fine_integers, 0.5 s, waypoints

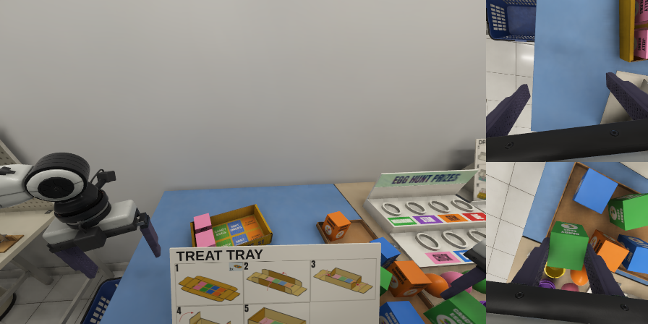R 272 -465 940, 0 0 -100, 95 33 0, 54. L 362 286 962, 0 0 -100, 34 -94 0, 128. Base. Camera 159 0 1378, 84 0 -54, 0 -100 0
27249,-46491,94049,18217,25576,17,5371,36188,28610,96249,30924,5403,17,12772,0,0,0

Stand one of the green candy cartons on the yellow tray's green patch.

35238,-39478,101049,18263,25589,-5,4880,36188,28610,96249,30815,5477,-45,12772,0,3,4
